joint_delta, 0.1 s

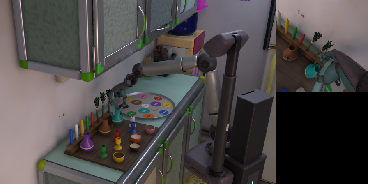R joints -10 21 23 86 -7 38 -2, 548 290 135, 0 0 -100, 82 57 0, 47, tips 15 16 124, 24 78 125, 7 78 125, -10 40 66, -21 39 60. Torso joints 549. Base. Camera -867 1236 976, 72 -55 -41, -60 -80 3

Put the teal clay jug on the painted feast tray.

R497507497513495481504501t500500500i500500500m500500500r500500500l500500500
